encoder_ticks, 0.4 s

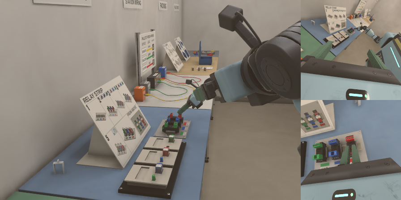R joints -13 58 31 84 -112 45 -10, 396 -716 71, 70 -18 -69, -25 -97 0, 8. L joints 65 49 -19 110 -60 76 -11, 416 180 425, 9 -94 -34, -94 -19 29, 110. Torso joints 505. Base. Camera 565 683 542, -1 -96 -28, -100 2 -3
1901,2711,2398,3000,771,2555,1939,8,2786,2606,1832,3301,1360,2917,1921,110,505,0,0,2048

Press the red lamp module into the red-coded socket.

1903,2713,2393,2997,769,2555,1940,20,2788,2605,1831,3301,1359,2917,1922,110,505,0,0,2048
